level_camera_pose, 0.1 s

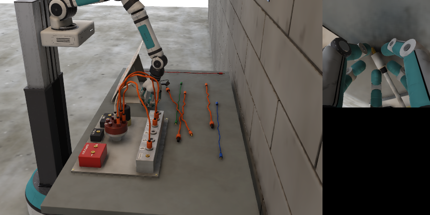R -72 812 1788, -26 96 8, -34 -2 -94, 36, tips 0 -26 147, 25 -8 147, 15 21 147, -15 21 146, -24 -8 147. Base. Camera 832, 0 42 91, 100 0 0
R482703697474596508466498406036t500500500i500500500m500500500r500500500l500500500 B500500500

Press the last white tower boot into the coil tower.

R482704697474596507466498406036
